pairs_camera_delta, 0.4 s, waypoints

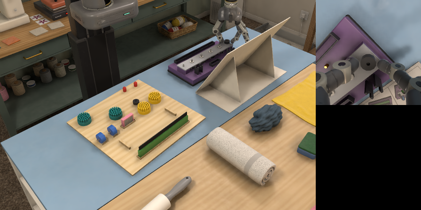R 345 -328 1727, 4 77 63, 99 4 -11, 31, tips 0 -29 176, 30 99 175, 0 26 178, -30 99 175. Base. Camera 1808, -4 -77 -64

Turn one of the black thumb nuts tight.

position x=+0 y=-1 z=+1 rotation rx=+0.0 ry=-0.1 rz=-0.1 grip=+2 thumb thumb_x=+0 thumb_y=+0 thumb_z=+0 index index_x=+0 index_y=+25 index_z=-16 middle middle_x=+0 middle_y=+0 middle_z=+0 ring ring_x=+0 ring_y=+25 ring_z=-17 | base forward=+0 left=+0 turn_left=+0.0
